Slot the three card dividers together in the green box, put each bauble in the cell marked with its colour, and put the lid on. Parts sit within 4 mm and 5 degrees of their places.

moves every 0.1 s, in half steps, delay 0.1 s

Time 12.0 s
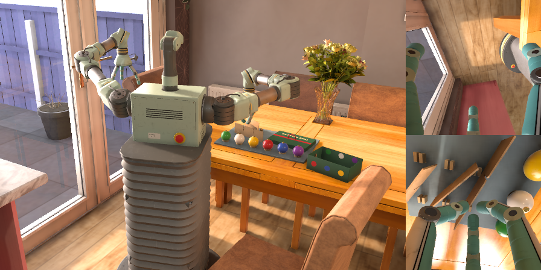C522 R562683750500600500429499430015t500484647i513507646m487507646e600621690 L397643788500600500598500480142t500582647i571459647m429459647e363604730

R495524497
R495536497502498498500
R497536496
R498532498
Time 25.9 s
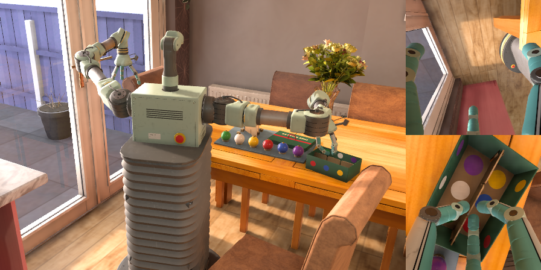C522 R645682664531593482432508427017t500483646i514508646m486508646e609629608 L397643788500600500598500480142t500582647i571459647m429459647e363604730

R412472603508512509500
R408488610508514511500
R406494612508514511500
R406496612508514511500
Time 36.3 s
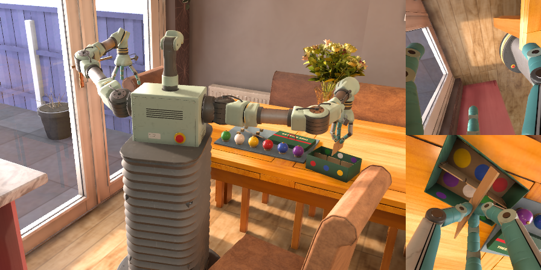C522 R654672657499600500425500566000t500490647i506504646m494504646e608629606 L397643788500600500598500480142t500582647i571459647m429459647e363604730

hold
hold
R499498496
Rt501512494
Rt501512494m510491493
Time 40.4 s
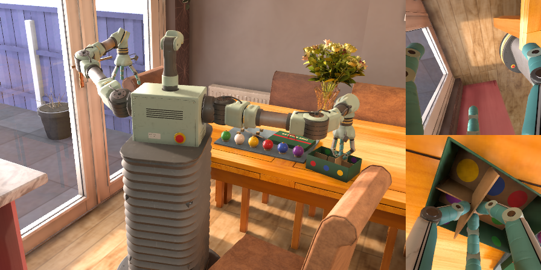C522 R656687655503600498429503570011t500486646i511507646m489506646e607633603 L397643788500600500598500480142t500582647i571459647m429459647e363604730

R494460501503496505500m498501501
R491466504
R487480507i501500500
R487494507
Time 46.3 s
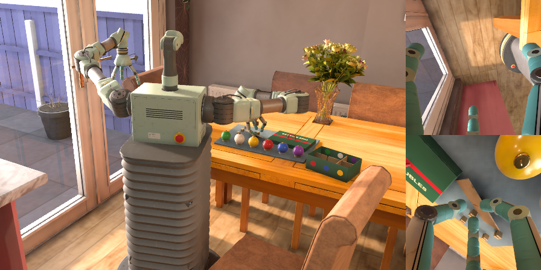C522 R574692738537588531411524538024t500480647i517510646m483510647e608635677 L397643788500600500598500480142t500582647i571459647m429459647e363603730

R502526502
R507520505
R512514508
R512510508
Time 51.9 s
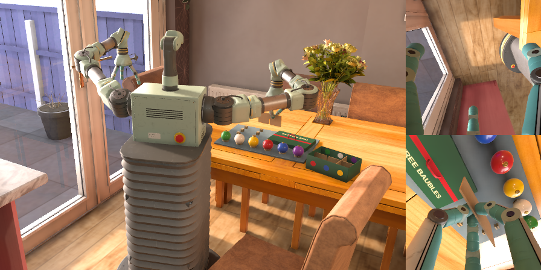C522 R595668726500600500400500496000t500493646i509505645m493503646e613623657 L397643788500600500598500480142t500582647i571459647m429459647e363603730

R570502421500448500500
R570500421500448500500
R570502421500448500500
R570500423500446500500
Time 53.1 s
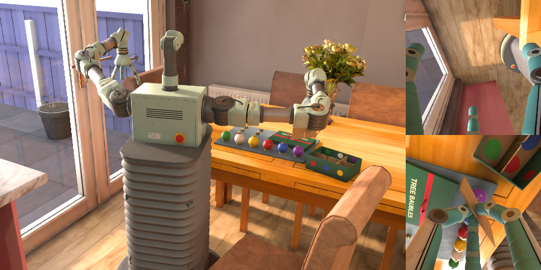C522 R630670689498600500439499421000t500493646i509505645m493503646e613633623 L397643788500600500598500480142t500582647i571459647m429459647e363603730

R566506424500446500500
R566512424500448500500
R563518426500448498500e491494463 Le505500505
R555520436500456498500
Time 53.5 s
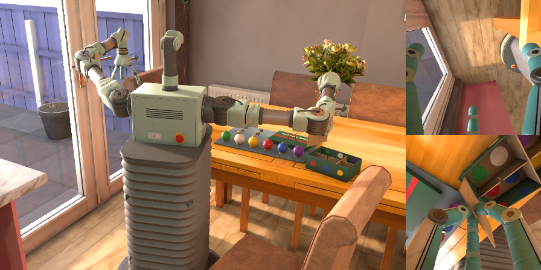C522 R641671677498600500465499406000t500493646i509505645m493503646e611634616 L397643788500600500598500480142t500582647i571459647m429459647e363603730

R541518451500464498500
R525510471
hold
hold
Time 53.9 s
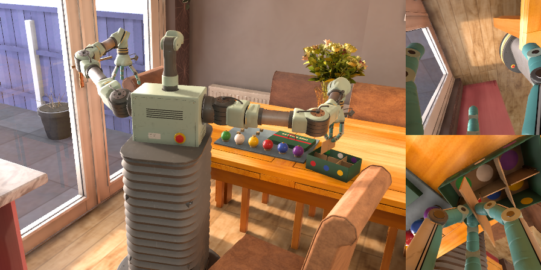C522 R647675669498600500483499402000t500493646i509505645m493503646e610633613 L398643788500600500598500480142t500582647i571459647m429459647e363604730

R499498496500498500500
hold
hold
hold
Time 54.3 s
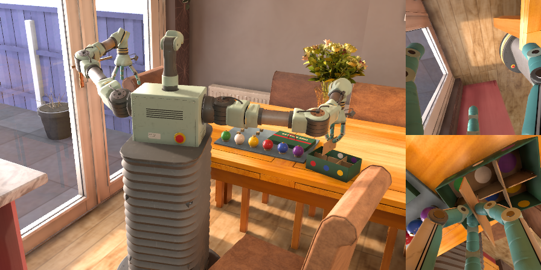C522 R648675669498600500484499401000t500493646i509505645m493503646e610633613 L397643788500600500598500480142t500582647i571459647m429459647e363604730

R496502499
R494508499
R494514499
R494518499
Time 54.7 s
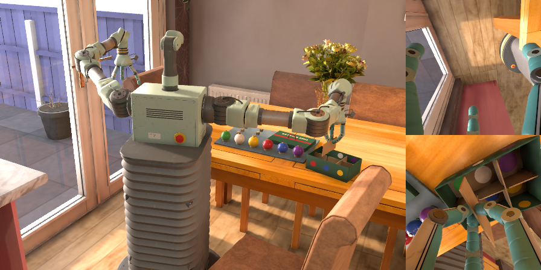C522 R647676669498600499484499401000t500493646i509505645m493503646e610634612 L397643788500600500598500480142t500582647i571459647m429459647e363604730

R496524499
R498532498
R498542498
R498550498
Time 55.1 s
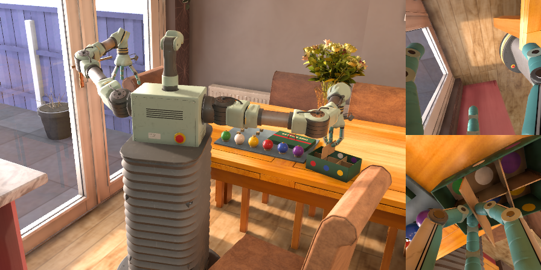C522 R647681669498600499484499401000t500493646i509505645m493503646e610635611 L397643788500600500598500480142t500582647i571459647m429459647e363604730

R498546498
R498538498t500507496m510496494
R499530496t500508496i492495496m511495493
Rt500509495i491494495m513494492
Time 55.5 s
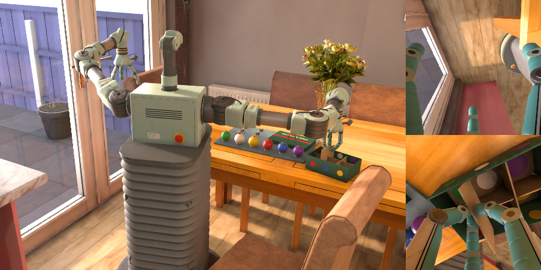C522 R647686669499600500484500401000t500493646i508505644m493502646e610636611 L397643788500600500598500480142t500582647i571459647m429459647e363603730

Ri490494495
hold
hold
hold
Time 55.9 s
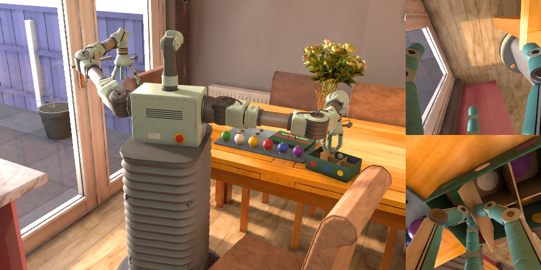C522 R647688669498600500484499401000t500493646i508505644m493502646e610636611 L397643788500600500598500480142t500582647i571459647m429459647e363604730

R500498498
hold
hold
R500498498
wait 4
Rt500506496i493495496m509496494
Rt500501499i498498499m502500499
Rt500498500i501500500m498502500
Rt500497500i502501500m497503500
Rt500495500i503502500m496503500
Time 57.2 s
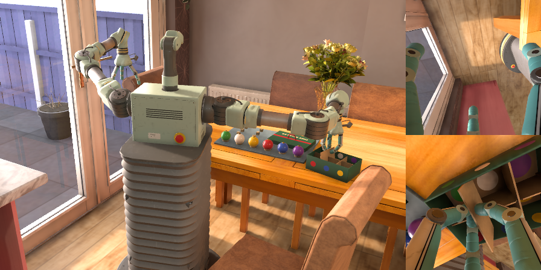C522 R647688669498600500484499401003t500491646i509506644m491503646e610636611 L397643788500600500598500480142t500582647i571459647m429459647e363604730

Ri503502500m497503500
hold
Ri501500500m499501500
R495494497i498499500
R493494493i497498500
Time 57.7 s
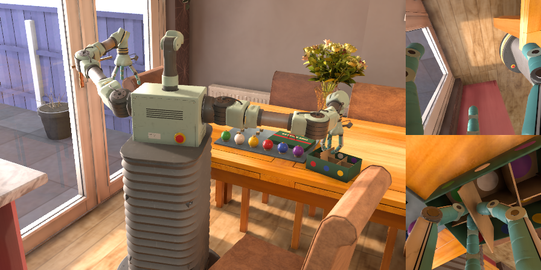C522 R647688669498600499484499401010t500487646i512507644m488506646e610636611 L398643788500600500598500480142t500582647i571459647m429459647e363604730

R487492488t500499500i499499501m499501500
R485490485i501500502
R482486483
R480486483
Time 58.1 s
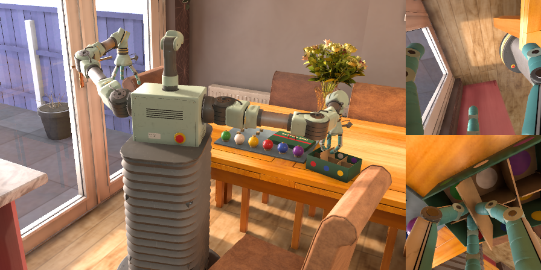C522 R646688668499600500484499401011t500486646i511506645m488506646e609636608 L397643788500600500598500480142t500582647i571459647m429459647e363603730

R483486485
hold
R493492493
hold
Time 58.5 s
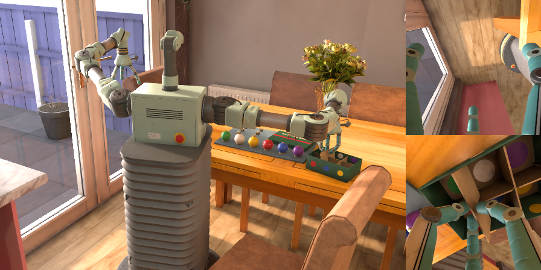C522 R643686666498600500484499401011t500486646i511507646m487506646e608636606 L397643788500600500598500480142t500582647i571459647m429459647e363604730

hold
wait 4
R496496501
hold
hold
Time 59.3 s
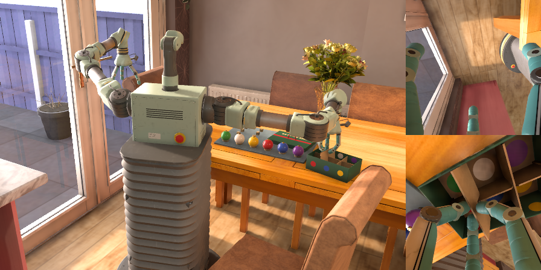C522 R643686666498600499484499401012t500486646i511507646m487506646e608636606 L397643788500600500598500480142t500582647i571459647m429459647e363604730

Rt500499500i501500500
Ri501501500m500501500
Rt500499501
Rt500504501i497498501m504499501
hold
Rt500505500m504498500
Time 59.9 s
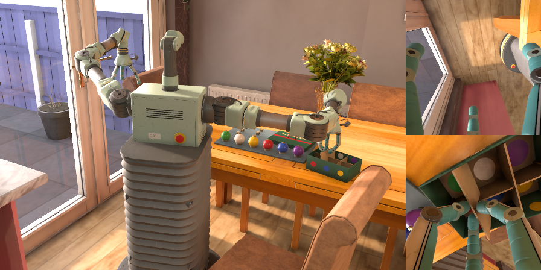C522 R643686666498600499484499401009t500488647i511506647m489507647e608636606 L397643788500600500598500480142t500582647i571459647m429459647e363604730

Rt500506500i499500500m505497500
Rt500506500m506496499
Rt500505500
Rt500503498i493496497m505497497
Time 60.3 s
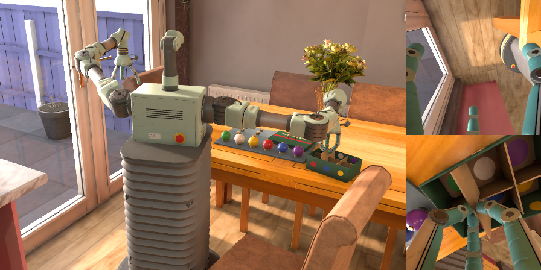C522 R643686666498600499484499401003t500493648i511507647m492504648e608636606 L397643788500600500598500480142t500582647i571459647m429459647e363604730

Rt500507495i487492493m511494493
Rt500512492i482489489m516491488
Rm516491488
R498498498t500513493i483489489m517491489
R497500496502500498500t500512493
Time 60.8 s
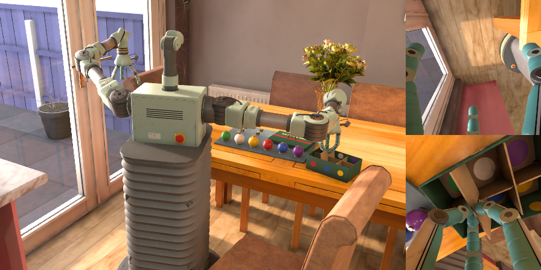C522 R643686666498600499484499401000t500494646i509505647m494503646e608636606 L397643788500600500598500480142t500582647i571459647m429459647e363604730

R497504495504500497500
R499506494504500497500
R498510492504500497500
R500510492504500497500
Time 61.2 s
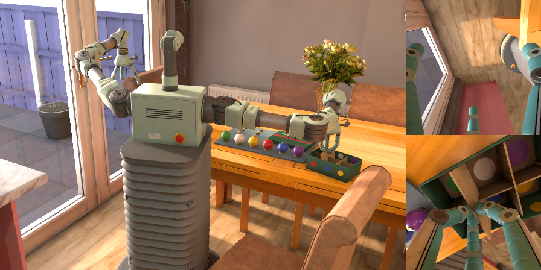C522 R643686665500600501484501401000t500494646i509505647m494503646e607637605 L397643788500600500598500480142t500582647i571459647m429459647e363603730

R502510491
R502508491
R503508493502500498500
R503508493
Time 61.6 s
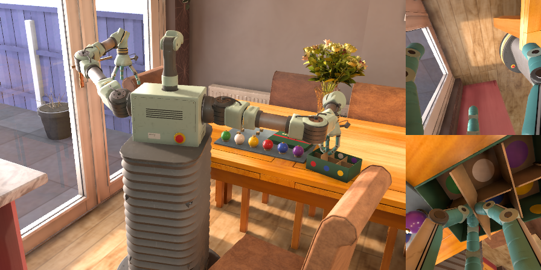C522 R643688665501600502484503401000t500494646i508505647m494503646e607637603 L397643788500600500598500480142t500582647i571459647m429459647e363604730

R501510496
hold
hold
hold
R503508493
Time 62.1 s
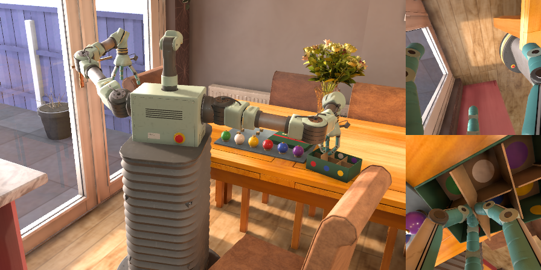C522 R643688665502600503484503401000t500494646i508505646m494503646e606638603 L397643788500600500598500480142t500582647i571459647m429459647e363604730

hold
R504506491
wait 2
Ri485489490m516492489
hold
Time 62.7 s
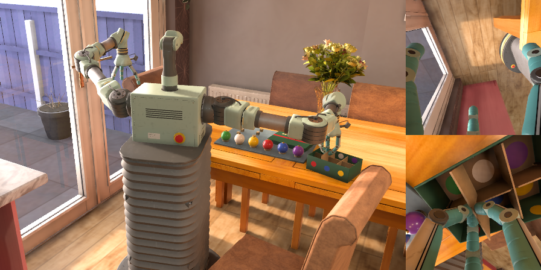C522 R644688664502600503484503401000t500493646i508504646m494503646e606638603 L397643788500600500598500480142t500582647i571459647m429459647e363604730

hold
R503508493t499518489i477485483m523488483
R503512493t499522486i473483478m527486478
R503514495
R501516496t499522486m527486477
Rt499521486
R501510496
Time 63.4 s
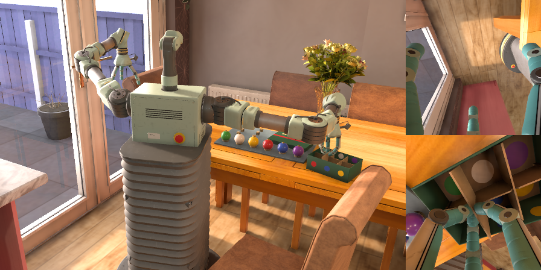C522 R644689664502600503484503401000t500494646i508504646m494502646e606638603 L397643788500600500598500480142t500582647i571459647m429459647e363604730

hold
Rt500522486i473482478
hold
hold
R499500496t500518489i477484482m523487482
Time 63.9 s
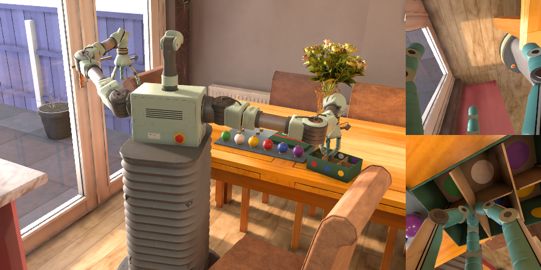C522 R644690664502600503484503401000t500494646i508504646m494502646e606638602 L397643788500600500598500480142t500582647i571459647m429459647e363604730

R499498496t500513492i483488488m517491488
Rt500505498i494496497m506497497
Rt500499500i500501500m500501500
Rt500498500i502501500m499501500
Rt500497499i502501499m498502499
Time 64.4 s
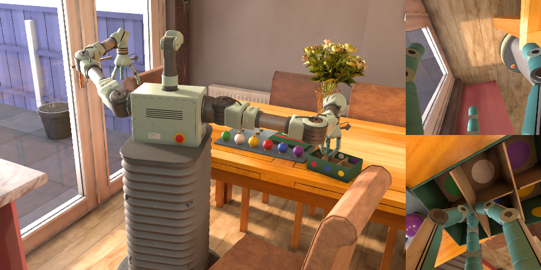C522 R644689664502600503484503401002t500492646i510505647m492503646e606638602 L397643788500600500598500480142t500582647i571459647m429459647e363604730

Rt500496499i503502499m497502499
Rt500495500i505503500m496504500
Rt500495501i505504501m495504501
R500494498i505504502m497503501
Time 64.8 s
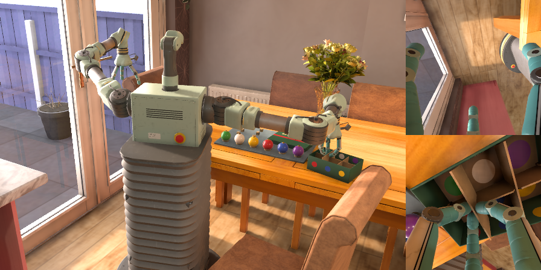C522 R644690664502600503484503401011t500487646i512507645m489506646e606638602 L397643788500600500598500480142t500582647i571459647m429459647e363603730

R498480498498506502500i505503502
R498468500496510503500
R493464507495512503500i500500501
R490468512496510503500i497499500
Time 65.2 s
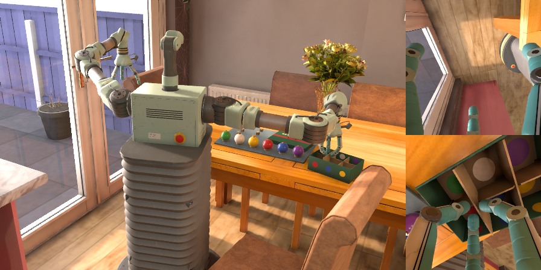C522 R644686664501600501480501402016t500485647i516509647m487507646e607636604 L397643788500600500598500480142t500582647i571459647m429459647e363603730

R489480514i497498499
R490494510e504504511
R491506506e504508509
R495514503e501512504
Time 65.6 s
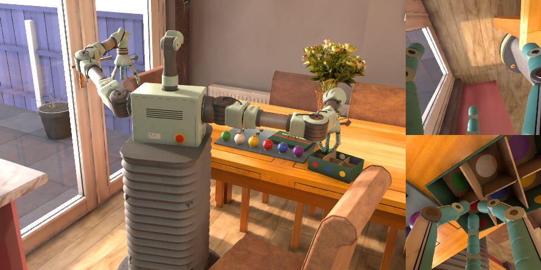C522 R643685666500600500477500403014t500485647i514508646m487507646e608636605 L397643788500600500598500480142t500582647i571459647m429459647e363604730

R496518501
R498522498
R497526496
R499528496i502501502
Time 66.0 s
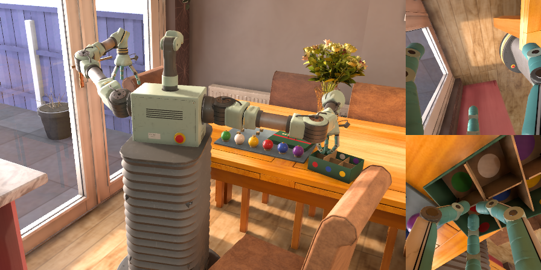C522 R642688666500600500477500403012t500485647i511506645m487507646e607638605 L397643788500600500598500480142t500582647i571459647m429459647e363604730

Ri503502503
Ri504503503
Ri505504503
Ri506504503
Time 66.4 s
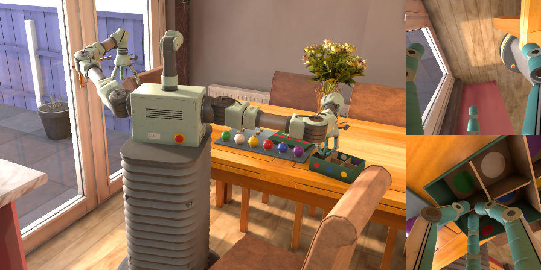C522 R642690666501600500477500403011t500485647i509506645m487507646e607638605 L397643788500600500598500480142t500582647i571459647m429459647e363604730

R501508496
Ri507505504
R501500496498500500500i508505504
R499486496496500499500i509505504
R503474493495500497500i509506504
R506464491495500495500i508505503
R511464486497500495500i502501501
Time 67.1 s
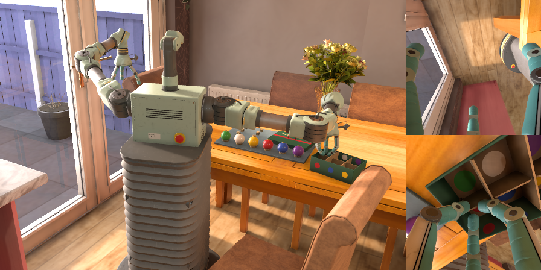C522 R643688666502600498477498403016t500485647i517510648m487507646e608636606 L398643788500600500598500480142t500582647i571459647m429459647e363604730

R520476478i497498498
R527488470i495497498
R532496467
R527498472i497498499
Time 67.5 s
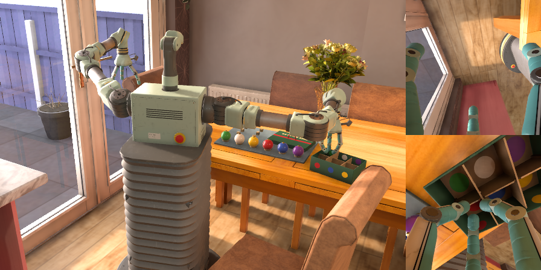C522 R646685662503600497477498403015t500485647i515509647m487507646e607635605 L397643788500600500598500480142t500582647i571459647m429459647e363604730

hold
hold
hold
hold
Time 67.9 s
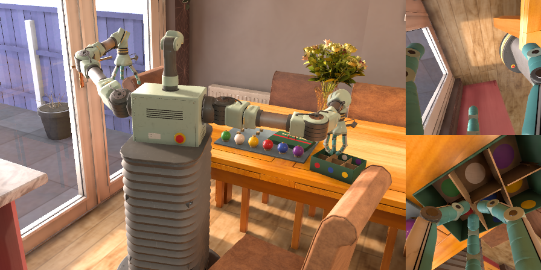C522 R649685660504600497478498403014t500485647i513508647m487507646e607635604 L397643788500600500598500480142t500582647i571459647m429459647e363604730

R501498494
R502498491
R502502491
R501506496
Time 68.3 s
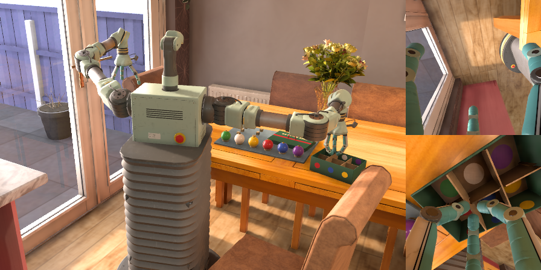C522 R650685659504600497477498403014t500485647i513508647m487507646e607635604 L397643788500600500598500480142t500582647i571459647m429459647e363604730

R500510498e501510504
R498514498
R498518498
R500524498m499500501
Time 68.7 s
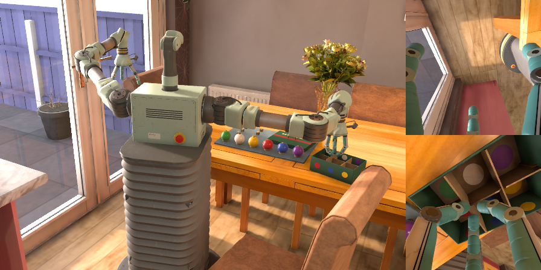C522 R649687659504600497477498403013t500486646i513508647m488508646e607636604 L397643788500600500598500480142t500582647i571459647m429459647e363603730

R499526496m498500501
R499526496t500498501
R499520496
Rm497502502
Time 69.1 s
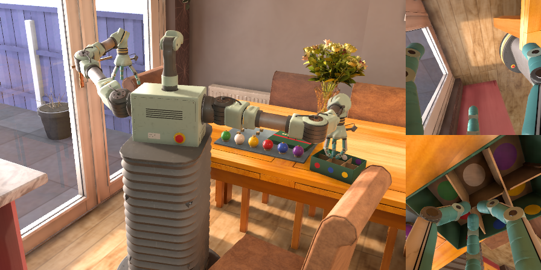C522 R649689659504600497478498403012t500487646i513508647m488507646e607637603 L397643788500600500598500480142t500582647i571459647m429459647e363604730

R502512498498500500500
Rt500497502
Rt500496502
hold
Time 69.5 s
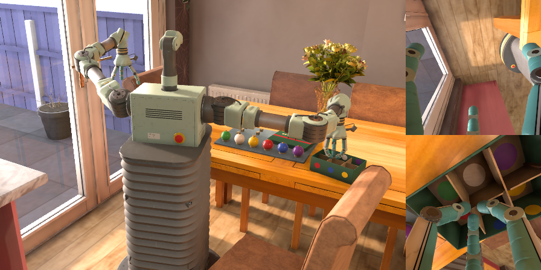C522 R649689659504600497478498403012t500487646i513508647m488507646e607637604 L397643788500600500598500480142t500582647i571459647m429459647e363604730

R501500496t500495502m496502503
R501476496
R501454496t500495502
R500436498t500498501
R498440498t500502499m501500499
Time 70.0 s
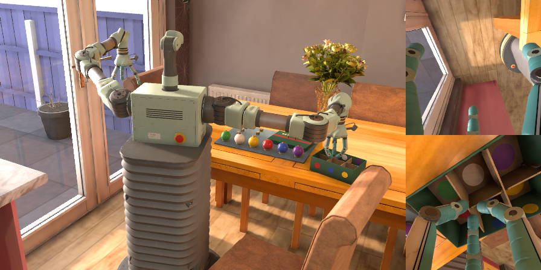C522 R650686659503600497478497403017t500482648i513508647m485509648e607635604 L398643788500600500598500480142t500582647i571459647m429459647e363604730

R496458499m502499498
hold
hold
hold
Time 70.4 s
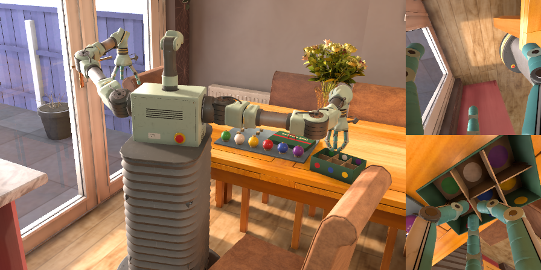C522 R649680659503600497478497403015t500484647i513508647m487508647e607633604 L397643788500600500598500480142t500582647i571459647m429459647e363603730

hold
Rt500497501i503502501m497502501
Rt500481505i517510505m484510505
Rt500460506i538522506m463522506
Rt500446501i550529500m450529500
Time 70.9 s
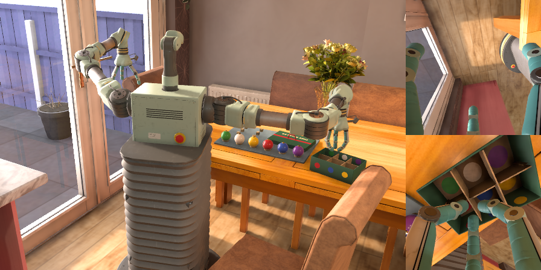C522 R650680659503600496478497403033t500474650i521512650m479512650e607633604 L397643788500600500598500480142t500582647i571459647m429459647e363604730

Rt500452495i544525495m456525495
hold
Rt500486496
hold
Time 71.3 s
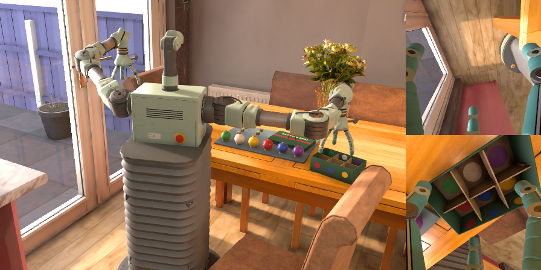C522 R650680659503600496478497403142t500421647i569540648m432540648e607633604 L397643788500600500598500480142t500582647i571459647m429459647e363604730

hold
hold
R478496513t500513500i493496500m507496500e501508506
R454496527i490494500m510494500e502512508
